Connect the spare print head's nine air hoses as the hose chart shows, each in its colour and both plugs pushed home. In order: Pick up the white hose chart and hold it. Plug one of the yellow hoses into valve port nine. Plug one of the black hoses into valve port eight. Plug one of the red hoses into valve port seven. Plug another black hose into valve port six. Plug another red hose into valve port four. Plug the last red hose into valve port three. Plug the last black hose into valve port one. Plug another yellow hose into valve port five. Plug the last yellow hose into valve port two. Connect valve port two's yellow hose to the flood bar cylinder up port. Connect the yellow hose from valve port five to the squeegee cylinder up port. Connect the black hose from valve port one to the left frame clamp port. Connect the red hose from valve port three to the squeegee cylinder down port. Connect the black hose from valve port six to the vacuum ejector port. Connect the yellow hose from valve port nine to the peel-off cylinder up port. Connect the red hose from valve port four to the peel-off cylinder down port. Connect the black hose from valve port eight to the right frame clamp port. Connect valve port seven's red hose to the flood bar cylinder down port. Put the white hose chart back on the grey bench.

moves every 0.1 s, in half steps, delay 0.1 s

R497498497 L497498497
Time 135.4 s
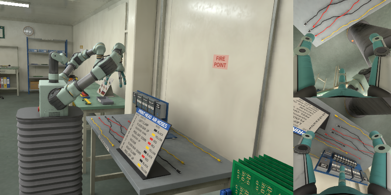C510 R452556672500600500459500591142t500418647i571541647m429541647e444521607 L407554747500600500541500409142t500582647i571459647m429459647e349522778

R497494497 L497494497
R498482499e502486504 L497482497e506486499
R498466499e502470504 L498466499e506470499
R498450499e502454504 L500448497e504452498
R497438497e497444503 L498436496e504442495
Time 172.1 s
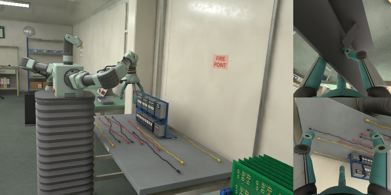C510 R482568623512599503477500597142t500418647i571541647m429541647e454534558 L275620818488597522544525414000t500507646i505494647m496494646e259534745

B503565499
B503564499
B503562499
B503560499
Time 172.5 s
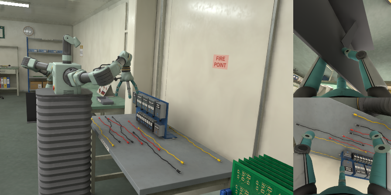C510 R472568648512599503478500597142t500418647i571541647m429541647e443534584 L265620844488597522543525413000t500507646i505494647m496494646e249534771

B502557499
B502554499
L501488494 B503552499
B503549499
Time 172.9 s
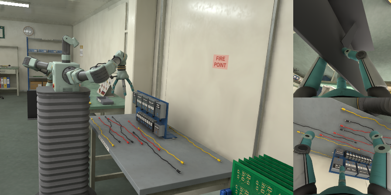C510 R462568670512599503478500598142t500418647i571541647m429541647e433534606 L256620866488597522543525413000t500507646i505494647m496494646e240534793

B502545499
B502541499
B502537499
B501533499
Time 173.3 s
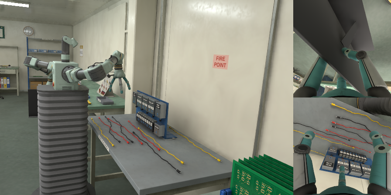C510 R456568685512599503478500598142t500418647i571541647m429541647e428534619 L251620882488597522543525413000t500507646i505494647m496494646e235534807

B501529500
B501525500
B501520500
B501516500
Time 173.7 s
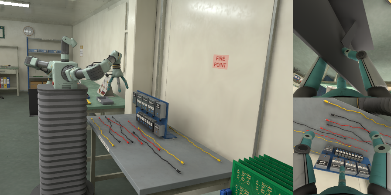C510 R452568696512599503478500598142t500418647i571541647m429541647e423534631 L247620893488597523543525413000t500507646i505494647m496494646e230534819

B501512500
B500507499
hold
hold
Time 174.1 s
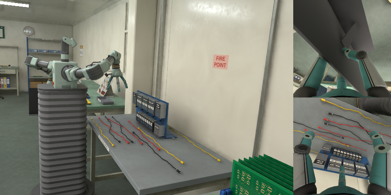C510 R450568700512599503478500598142t500418647i571541647m429541647e421534636 L245620898488597522543525413000t500507646i505494647m496494646e228534824

hold
hold
hold
hold
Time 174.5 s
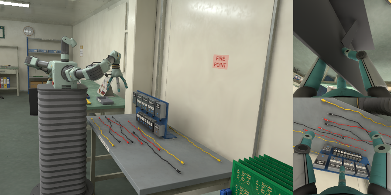C510 R450568699512599503479500598142t500418647i571541647m429541647e421534636 L245620897488597523543526413000t500507646i505494647m496494646e228534824

hold
hold
hold
hold
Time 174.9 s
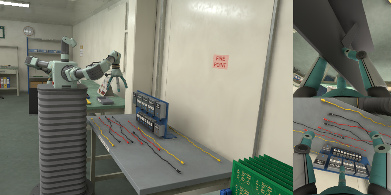C510 R450568700512599503478500598142t500418647i571541647m429541647e421534636 L245620897488597522543525413000t500507646i505494647m496494646e228534824

R500504496 L500494496
R500516496e500516500 L500506496e501512498
R499532497e500534500 L499524497e501528498
R500550496e500552500 L499542497e501548498
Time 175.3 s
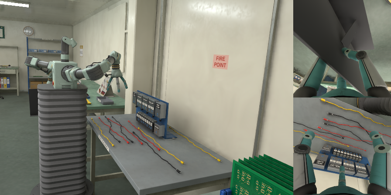C510 R450569699512599503478500598142t500418647i571541647m429541647e421534636 L245622897488597523543525413000t500507646i505494647m496494646e228534825

R500562496e500562500 L501554498e500558500
R502564496e500562500 L502556496e500560500
R500562496e500560500 L502552496e500558500
R500556496e500556500 L500546496e501552498
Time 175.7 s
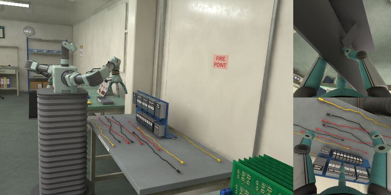C510 R450582700512599503478500598142t500418647i571541647m429541647e421547636 L245634897488597522543525413000t500507646i505494647m496494646e228547825

R500556496e500556500 L500546496e501552498
R500554496e500556500 L500544496e501550498
R500556496e500556500 L500546496e501552498
R500552496e500554500 L500542496e499550497
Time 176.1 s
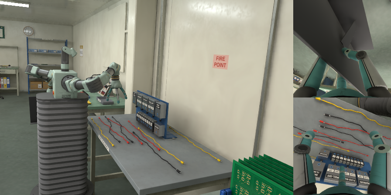C510 R450591699512599503478500598142t500418647i571541647m429541647e421557636 L245644897488597523542525413000t500507646i505494647m496494646e228557825

R500544496e502548501 L500534496e501544498
R502528496e501538503 L500520496e502532496
R502514496
hold
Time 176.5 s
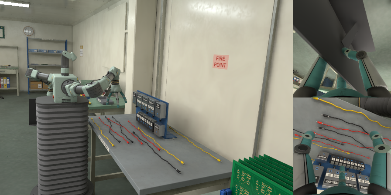C510 R450597699512599503478500598142t500418647i571541647m429541647e421563636 L245650897488597522543525413000t500507646i505494647m496494646e228562825

hold
hold
hold
hold
